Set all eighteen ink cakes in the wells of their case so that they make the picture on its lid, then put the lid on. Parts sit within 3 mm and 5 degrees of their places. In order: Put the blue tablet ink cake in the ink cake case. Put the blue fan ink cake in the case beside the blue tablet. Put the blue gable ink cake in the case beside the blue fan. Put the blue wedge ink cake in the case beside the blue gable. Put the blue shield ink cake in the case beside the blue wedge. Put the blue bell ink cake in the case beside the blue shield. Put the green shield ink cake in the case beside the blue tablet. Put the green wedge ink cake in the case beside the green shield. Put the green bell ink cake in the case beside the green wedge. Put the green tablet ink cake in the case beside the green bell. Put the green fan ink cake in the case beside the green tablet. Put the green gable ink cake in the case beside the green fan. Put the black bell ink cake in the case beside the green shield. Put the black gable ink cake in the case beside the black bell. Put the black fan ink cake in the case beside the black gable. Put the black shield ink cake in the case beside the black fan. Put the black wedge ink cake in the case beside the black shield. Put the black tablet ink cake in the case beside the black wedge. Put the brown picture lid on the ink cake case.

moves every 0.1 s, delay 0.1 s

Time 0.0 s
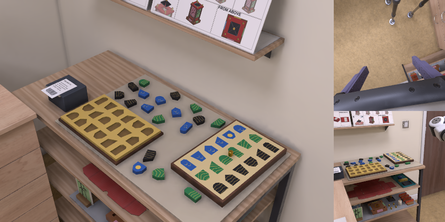C537 R406651290500600500446500584110e406621375

hold
B502500501
B508501504
B517501508
B526502513
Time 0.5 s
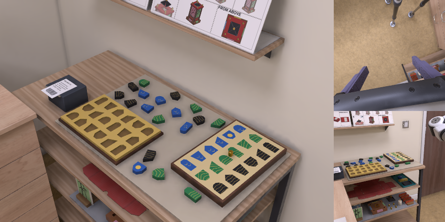C537 R407651292500600500445500584110e407621377

B535502517
B542503521
B549504524
B555505527
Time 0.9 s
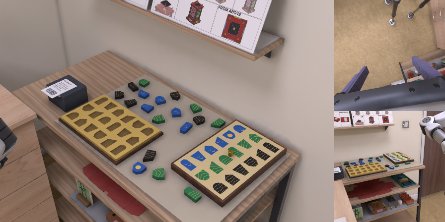C537 R419651307500600500441500581110e414621390

B561505530
B566506533
B570506535
B572507536
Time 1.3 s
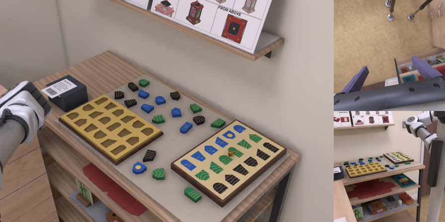C537 R438651334500600500434500575110e424621415

B574507536
B574507537
B574507537
B572507536
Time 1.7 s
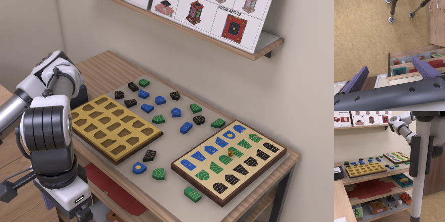C537 R456651369500600500427500568110e434621448

B570506534
B567506533
B562505531
B557505528
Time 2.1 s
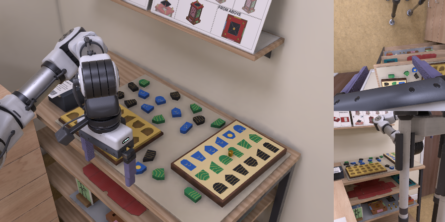C537 R470651403500600500420500561110e441621480

B550504525
B543504522
B536503518
B528502514
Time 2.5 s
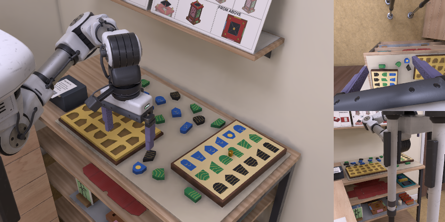C537 R478651428500600500416500555110e443621504

B519501509
B510500505
hold
hold
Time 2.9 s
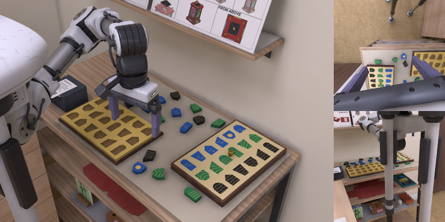C537 R480651437500600500415500553110e444621514

hold
hold
hold
R502503505500503500460e492497503
R505507512500507500460e483493506
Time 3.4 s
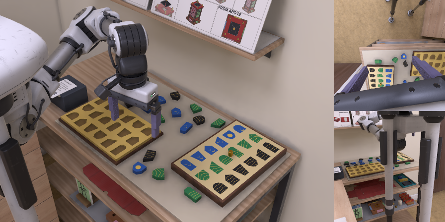C537 R480651437500600500415500553110e444621514

R510516523500512500460e475496511
R515524534500518500500e471503514
R519532544500523500469e471515516
R522537549500526500500e471515515
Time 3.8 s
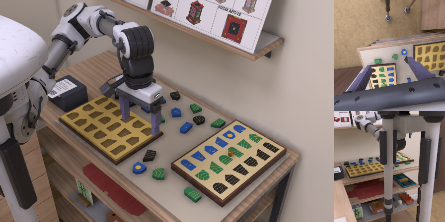C537 R484657445500600500425500566083e435620518

R523539552500528499500e475522514
R524539552500529499500e482531513
R523539552500529499500e486536511
R523540552501528500500
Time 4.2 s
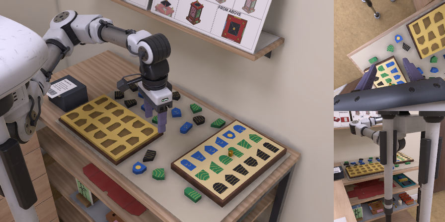C537 R493673466500600499456500590066e425630524

R523540552501528499500
R524540552501528499500
R524541553501528499500e497525502
R524541552501528500500e500519501
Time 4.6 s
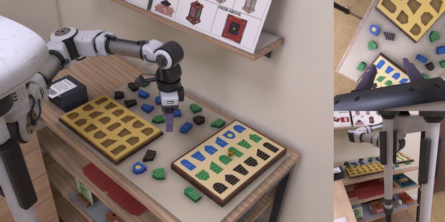C537 R502690488500600499494501600066e422644527

R524541552501528500500
R524541551500528499500
R522537547500526499500e510516497
R518533541501522499500e509510497
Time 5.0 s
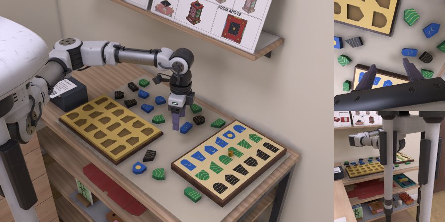C537 R511707509499600499534501594066e423653526

R514524529501515499500
R509516518501510499500
R505507508
R502502503
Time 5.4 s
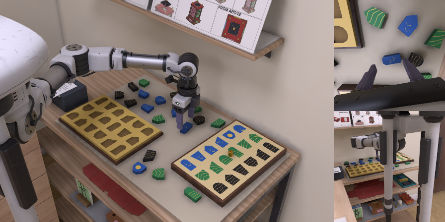C537 R517717522500600500555500583066e427656525

hold
hold
hold
R500507500
R500514499500501500500
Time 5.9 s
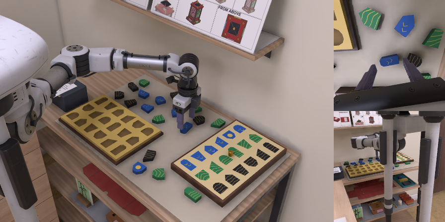C537 R517718523500600500556500583066e427657525

R500516499
R501512500
R500507500
hold
